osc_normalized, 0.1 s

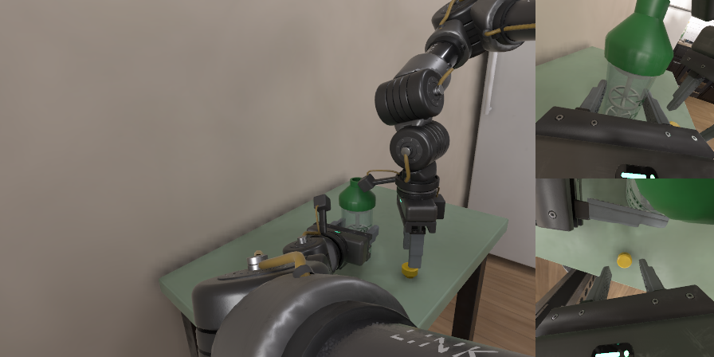R 352 -334 55, 0 0 -100, 37 -93 0, 49. L 465 -354 69, -3 -98 -17, -100 3 0, 61. Camera 247 249 432, 55 -76 -36, -83 -56 -9

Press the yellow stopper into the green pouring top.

[0.000, 0.000, 0.000, 0.000, 0.000, 0.000, 0.10, 0.000, 0.000, 0.000, 0.000, 0.000, 0.000, 0.08]
